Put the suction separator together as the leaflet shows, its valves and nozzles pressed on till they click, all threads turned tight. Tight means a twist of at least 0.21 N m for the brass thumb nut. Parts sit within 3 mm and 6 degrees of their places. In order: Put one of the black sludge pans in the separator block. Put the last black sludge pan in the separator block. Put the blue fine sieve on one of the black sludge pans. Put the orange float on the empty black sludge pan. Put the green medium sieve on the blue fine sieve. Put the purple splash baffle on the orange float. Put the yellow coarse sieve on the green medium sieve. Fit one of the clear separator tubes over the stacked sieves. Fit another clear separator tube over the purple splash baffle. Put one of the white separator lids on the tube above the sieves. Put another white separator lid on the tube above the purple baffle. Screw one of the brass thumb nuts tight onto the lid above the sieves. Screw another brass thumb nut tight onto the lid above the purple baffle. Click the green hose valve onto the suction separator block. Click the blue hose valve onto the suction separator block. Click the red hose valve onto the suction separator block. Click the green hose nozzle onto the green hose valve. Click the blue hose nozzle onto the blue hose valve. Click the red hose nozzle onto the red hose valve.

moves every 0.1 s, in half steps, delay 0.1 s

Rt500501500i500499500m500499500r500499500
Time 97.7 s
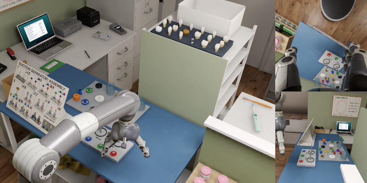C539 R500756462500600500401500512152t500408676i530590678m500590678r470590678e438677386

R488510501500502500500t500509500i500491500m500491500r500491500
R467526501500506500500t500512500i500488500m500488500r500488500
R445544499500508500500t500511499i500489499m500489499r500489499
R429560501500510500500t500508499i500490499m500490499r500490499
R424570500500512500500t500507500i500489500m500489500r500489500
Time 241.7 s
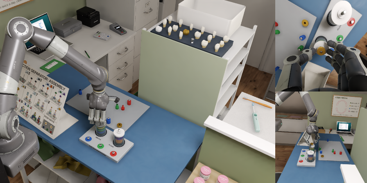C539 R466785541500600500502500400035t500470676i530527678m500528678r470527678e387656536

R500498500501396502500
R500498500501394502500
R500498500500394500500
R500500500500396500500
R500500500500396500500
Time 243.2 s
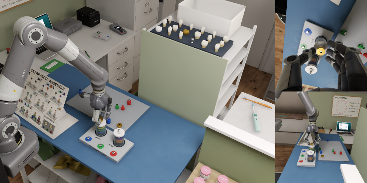C539 R466785542500600500507500600035t500470676i530527678m500528678r470527678e409642507

R500498500500396500500
R500498500500396500500
R500500500500394500500
R500500500500394500500
R500500500500394500500
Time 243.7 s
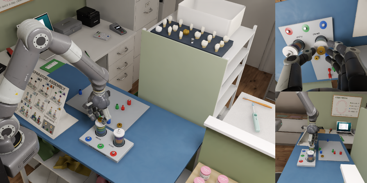C539 R466784542500600500419500558035t500470676i530527678m500528678r470527678e415641499

R499500498500394500500
R499500498500394500500
R500500500500420500500
R501500502500462500500
hold
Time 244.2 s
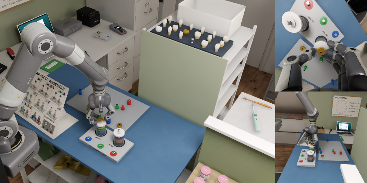C539 R466784542500600500401500484035t500470676i530527678m500528678r470527678e419642494

hold
hold
Rt500506500i500495500m500495500r500495500
hold
Rt500506500i500495500m500495500r500495500
Rt500501500i500500499m500499500r500501500
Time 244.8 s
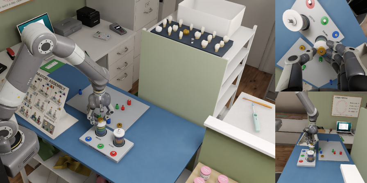C539 R466784542500600500401500484028t500474676i530523678m500525678r470523678e419642494

Rt500504498i500500499m500498499r500500499
Rt500507497i500498499m500496498r500498499
Rt500508497m500495498r500496499
R499500498i500497500
R499500498500524500500t500507498m500494499
R497500499500568500500t500508498i500498500
R497500499500598500500r500499500e477496528
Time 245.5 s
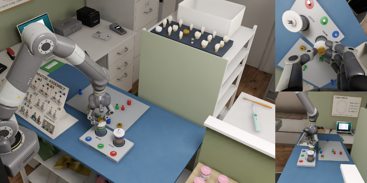C539 R466785542500600500400500491026t500476675i530520677m500525678r470520677e419642495

R497500499500606500500m500493499
R497500499500608500500m500493498
R498500501498608501500
R498500501498608501500
R498500501500606500500
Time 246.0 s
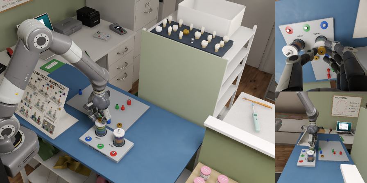C539 R466785541500600500445500584025t500477676i530519677m500525678r470519677e413642503

R497500502500606500500
R499500503500606500500
R499500503500606500500
R499500503500606500500
R499500503500606500500e472508534
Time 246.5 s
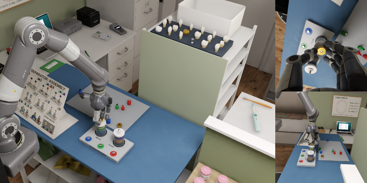C539 R466785541500600500543500590025t500476676i530519677m500525678r470519677e408642509

R500500504499608498500
R502500503499606498500
R502500503500606500500
R504500502500606500500
R504500502500606500500
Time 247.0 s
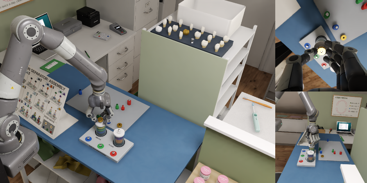C539 R466785541500600500598500521025t500476676i530519677m500525678r470519677e402645517

R503500501500606500500
R503500501500606500500
R503500501499606498500
R503500501499606498500
R502500499500608500500
